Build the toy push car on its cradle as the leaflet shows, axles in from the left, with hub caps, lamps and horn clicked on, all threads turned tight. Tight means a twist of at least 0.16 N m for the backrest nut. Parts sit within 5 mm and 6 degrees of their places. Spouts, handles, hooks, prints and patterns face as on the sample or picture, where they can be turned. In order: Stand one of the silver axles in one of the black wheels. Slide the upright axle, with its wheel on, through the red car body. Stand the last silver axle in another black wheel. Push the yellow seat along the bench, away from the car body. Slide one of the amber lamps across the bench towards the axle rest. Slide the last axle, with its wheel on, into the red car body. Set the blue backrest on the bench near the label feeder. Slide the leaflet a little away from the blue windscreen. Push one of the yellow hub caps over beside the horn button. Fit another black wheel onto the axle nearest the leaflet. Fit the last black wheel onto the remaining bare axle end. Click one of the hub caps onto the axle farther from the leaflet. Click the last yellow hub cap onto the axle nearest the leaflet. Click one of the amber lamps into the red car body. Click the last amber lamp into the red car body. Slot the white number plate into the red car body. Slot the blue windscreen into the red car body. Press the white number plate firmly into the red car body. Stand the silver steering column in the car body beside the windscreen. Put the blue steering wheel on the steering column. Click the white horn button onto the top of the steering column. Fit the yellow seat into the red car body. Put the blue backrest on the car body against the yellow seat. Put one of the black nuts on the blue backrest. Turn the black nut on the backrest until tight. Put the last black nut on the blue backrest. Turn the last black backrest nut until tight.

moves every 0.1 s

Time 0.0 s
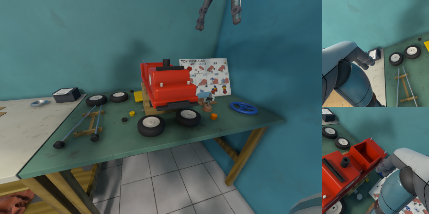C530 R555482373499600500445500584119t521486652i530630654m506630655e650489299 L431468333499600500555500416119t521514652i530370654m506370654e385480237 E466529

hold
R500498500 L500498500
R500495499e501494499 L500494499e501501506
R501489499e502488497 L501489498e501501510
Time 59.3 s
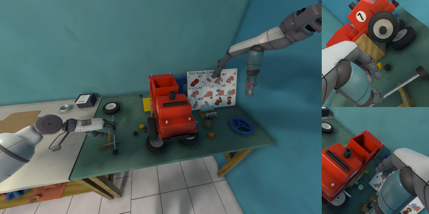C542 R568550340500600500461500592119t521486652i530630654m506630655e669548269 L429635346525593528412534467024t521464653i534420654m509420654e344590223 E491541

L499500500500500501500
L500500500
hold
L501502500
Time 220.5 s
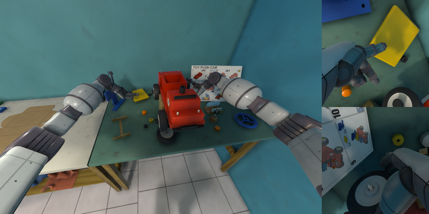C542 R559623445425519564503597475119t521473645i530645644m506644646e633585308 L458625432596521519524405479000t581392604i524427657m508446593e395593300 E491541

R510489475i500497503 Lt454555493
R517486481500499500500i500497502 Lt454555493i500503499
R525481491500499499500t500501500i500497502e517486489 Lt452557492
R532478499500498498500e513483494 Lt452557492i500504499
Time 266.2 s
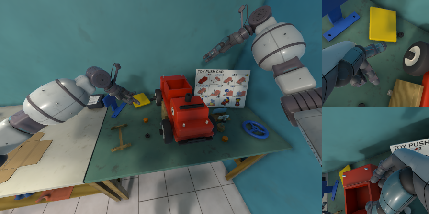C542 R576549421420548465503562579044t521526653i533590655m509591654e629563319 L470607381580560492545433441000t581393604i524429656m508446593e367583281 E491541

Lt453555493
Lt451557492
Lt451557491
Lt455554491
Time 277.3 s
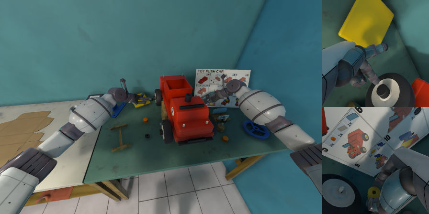C542 R580631417409541504538580547014t522533653i523579655m509555581e643600287 L485626416595518525528415455000t580393604i524429657m508446593e388606287 E491541

R497497506489508513500 Lt457554491
R497497506489509513500 Lt454556492i498500499
R497497505489509512500 Lt455555493
R496497505489509512500 Lt455554493i499500499
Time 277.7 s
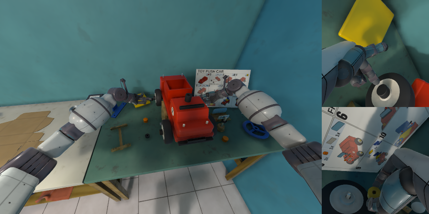C542 R578629419404524511526592529014t522533653i523579655m509555581e639602290 L485626416595518525528415455000t581392604i524429656m508446593e388606287 E491541

R496497505489509513500 Lt455555493i499499499
R496497505489509513500 Lt453556492
R496497505489509513500e495504502 Lt453557492
R496497505489509513500 Lt454555493
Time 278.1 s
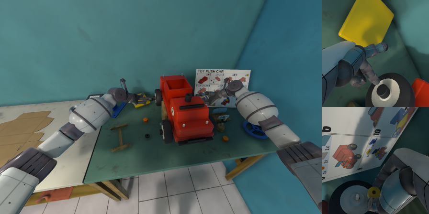C542 R577626422403508521510599511014t522533653i523579655m509555581e636605292 L485626416595518525528415455000t581393604i524430656m508446593e388606287 E491541

R497497508491508511500 Lt452557492
R495497514493506509500 Lt454555493
R495498518495504506500 Lt452557492
R495500519 Lt452557492i500499500
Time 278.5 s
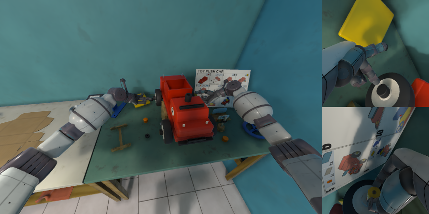C542 R575625427404499528499600501014t522533653i523579655m509555581e631606296 L485626416595518525528415455000t581393604i524430656m508446593e388606287 E491541

R498501514 Lt453556492
R499500507 Lt453555492
Lt453555493
Lt453555493
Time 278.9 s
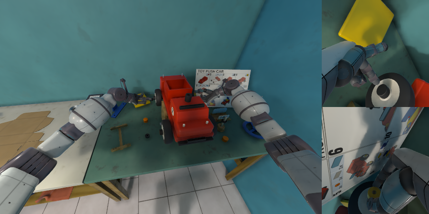C542 R575625431404499528499600501014t522533653i523579655m509555581e628605299 L485626416595518525528415455000t581393604i524430656m508446593e388606287 E491541

Lt451557492
R499499499 L501500500t451557491
R499498498500499501500 L502500499t455554491
R499498498 L504499499t460552486i499500499
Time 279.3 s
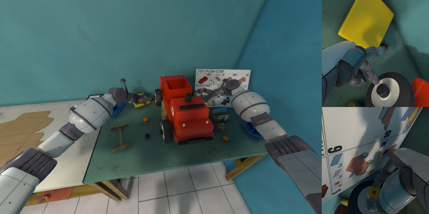C542 R574624430404498527499600501014t522533653i523579655m509555581e629605299 L485626415595518525528415455000t578394608i524428657m508446593e388606287 E491541

L504499499t460552486
R500500499 Lt457554491
Lt454556492i498500499
L500500500t455555493
Lt455554493i499500499
Lt455555493i499499499
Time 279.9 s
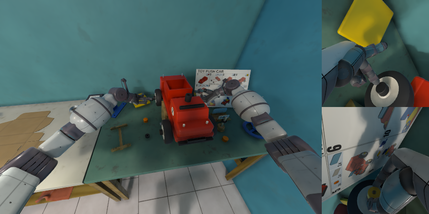C542 R574624430404498527499600501014t522533653i523579655m509555581e629605299 L486626415595518525528415455000t581392604i524430656m508446593e388606287 E491541

R499500500500499500500 L501500500t453556492
R497500500 L502500501t453557492
R496500500499499500500 L503500501t454555493
R495500500 L503500501t452557492
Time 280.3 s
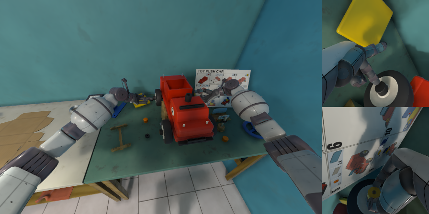C542 R573624430403499526499600500014t522533653i523579655m509555581e628605299 L487626415595518525528415455000t581393604i524430656m508446593e389606288 E491541

R495500500 L502500501t454555493
R495500499 Lt452557492
R495500499 Lt452557492i500499500
R495500499 Lt453556492
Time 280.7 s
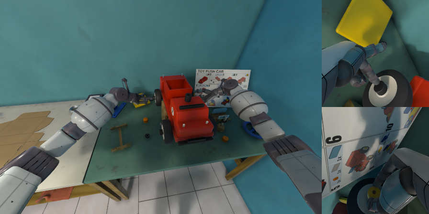C542 R571624430403499526499600500014t522533653i523579655m509555581e628605299 L487626416595518525528415455000t581393604i524430656m508446593e389606288 E491541

R495500499i501494499 Lt453555492i500501499
R495500499i501495499 Lt453555493i500502500
Lt453555493i501504499
Lt451557492i501506499
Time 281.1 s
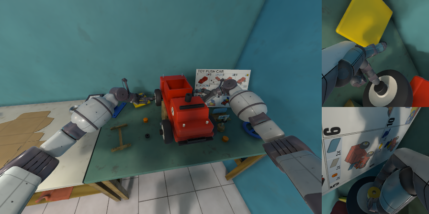C542 R570624429403499526499600500014t522533653i524579655m509555581e628606299 L488626416595518525528415455000t581393604i524430656m508446593e389606288 E491541

Lt451557491i501508498
Lt455554491i501510497
Lt460552486
Rt500509498i501491497 Lt460552486i501511497
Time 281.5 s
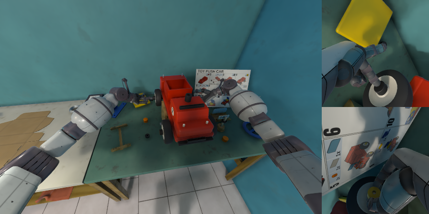C542 R570624430403499526499600500014t522533653i524579655m509555581e628606299 L488626416595518525528415455000t581393604i525435655m508446593e389606288 E491541

Rt501514497i502486496 Lt457554491i501512496
Ri502486496m500501499 Lt454556492i500512495
Rt501515497m500501498 Lt456554493i500512495
Lt457554494
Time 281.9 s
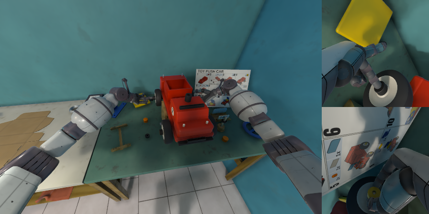C542 R570624430403499526499600500013t522533653i524578654m509556581e628606299 L488626416595518525528415455000t581392604i526442653m508446593e389606288 E491541

Rm500500498 Lt456554493i497497501
Lt454556492i497493502
R498501500 L502500500t454556492i497493502
R496501500 L504500500t455555493i498495501
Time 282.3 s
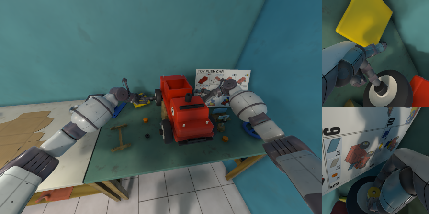C542 R569624430403499526499600500013t522534653i524578654m509556579e628606299 L488625416595518525528415455000t581392604i525434655m508446593e389606288 E491541

R494501499 L506501501t453556492i499501500
R494501499t502518495i503483495 L507501501t455555493i500505498
R492501499t501521494i503480494 L509501501t453556492i500506498
R490501500t501524493i503477492 L511501502t453557492i500506498
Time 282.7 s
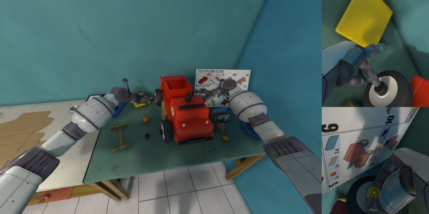C542 R569624429404499526499600500013t523534653i524578654m509556579e628606299 L488626416595519525529415455000t581392604i525435655m508446593e390606288 E491541

R488501499t501527492i504475491 L513500502t454556492i500506498
R486500499t501530490i505472489 L515499501t454555493i500506498
R500500500500500500500t501532489i505471488 L500500500500500500500t454555493
R501501501500499500500 Lt454555493i501506498
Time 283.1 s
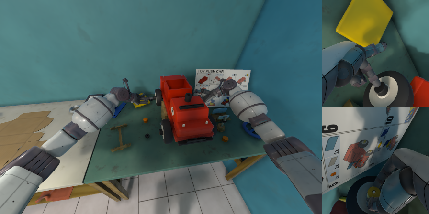C542 R569624429404499527499600500012t522534653i523577654m509556579e628607298 L488626416594519526530415456000t581392604i525438654m508446593e390606288 E491541

Rt502532489 Lt452557492i500504499
Lt452557491i499498501
Lt453555493
Lt454555493i500499500
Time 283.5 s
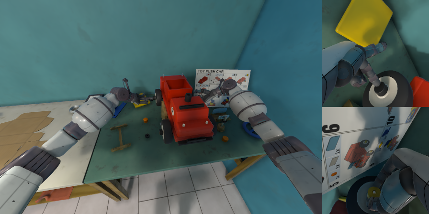C542 R569624429403499526499600500012t522534653i523577654m509556579e627606299 L488626416595519526529415456000t581392604i525433655m508446593e390607289 E491541

Lt453556492i500502499
Rt503530490i505472489 Lt452557492
Rt501515496i502486496 L499500500t452557492i501504499
Rt500499500i500500501 L496499499500501499500t453556493i501505499
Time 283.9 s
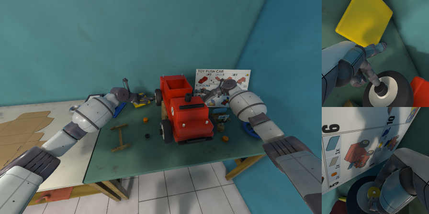C542 R569624429403499526499600500013t522533653i523578654m509556579e627606299 L488626416595519526529415455000t581392604i525434655m508446593e390607288 E491541

Ri500501500 L494499499t453555493i501504499
L494500499t453556492i500500499
Rt500501500i500501499 L496500499500501500500t451557492i500500501
Rt500500499i500501500 Lt451557491
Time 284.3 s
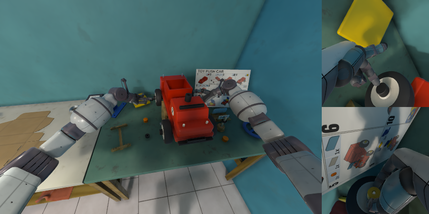C542 R569624429403499526499600500016t522531653i523579654m509556579e627606299 L486626416595518524528415455000t577394608i525432655m508446593e389607288 E491541

Rt500496500i499506500m500500502 Lt455555491
Rt500493499i499510500m500499507 Lt460553486i500503500
R500500495t500493500m500500507 Lt461552486
R502499486t499497500m500500507 Lt457554491i499504499
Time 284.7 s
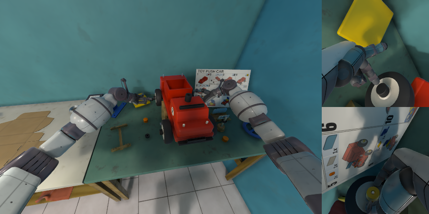C542 R569625428403499526499600500027t523525653i522589654m509555585e628607298 L486626416595518524528415455000t581392604i524429657m508446593e389606287 E491541

R505497478m500500507 Lt456555493
R508494474m500499506 Lt456555494
R510492479m500499505 Lt455556492i499506498
R511491489t500501500m500500502 Lt457554493i498504499
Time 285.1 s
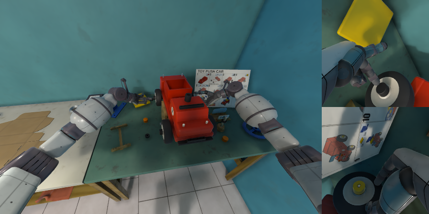C542 R572622419404499527499600500027t521525653i522590654m509554592e635608290 L486626416595518524528415455000t581392604i524432656m508446593e389607288 E491541

R507494497m500500501 Lt457554494
Lt458554493
Lt458554494
Lt456555493i498506498
